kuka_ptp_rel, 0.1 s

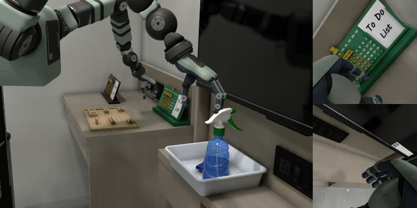R joints 150 2 -15 111 -1 -4 9, 537 -322 300, -1 1 -100, 93 -36 -1, 61, tips 13 3 105, 17 76 105, 3 76 105, -11 76 102. L joints 119 34 -42 93 -35 11 -19, 423 549 108, -5 -2 -100, -94 -32 5, 18, tips 12 -19 104, 12 -61 105, 5 -37 62, -8 -34 55. Torso joints 781. Base. Camera 415 -1110 507, 3 97 -25, 100 -2 2

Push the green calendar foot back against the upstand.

R: GRIP(61.0)
L: PTP_REL {A1 3.96, A2 -1.73, A3 -3.53, A4 3.90, A5 -1.43, A6 -0.72, A7 -1.55}
L: GRIP(17.5)
